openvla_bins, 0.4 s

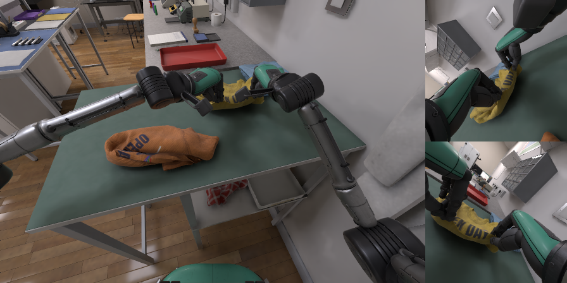R 131 -155 534, -4 19 98, -9 -98 19, 0, tips 14 37 125, 20 52 126, 4 52 126, -13 47 122, -27 49 109. L 18 -129 511, 31 28 91, -55 83 -7, 0, tips 14 -44 124, 21 -50 125, 1 -51 127, -13 -47 121, -28 -49 109. Base. Head 0 42. Camera 1289, 0 -65 -76

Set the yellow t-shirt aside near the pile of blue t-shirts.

133 164 141 113 129 127 0 128 128 128 128 128 128 128 128 128 128 128 128 128 128 128 134 165 141 114 121 136 0 128 128 128 128 128 128 128 128 128 128 128 128 128 128 128 128 128 128 128 128
